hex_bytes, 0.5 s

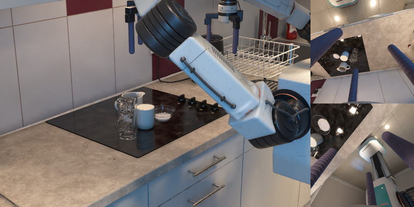R 259 448 1847, 0 100 0, 66 0 75, 116. L -27 354 1480, 0 100 0, -66 0 -75, 116. Camera 1655, 0 34 94, 100 1 0

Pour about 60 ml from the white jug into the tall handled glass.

8008008008008008000006B26409779298495E2000
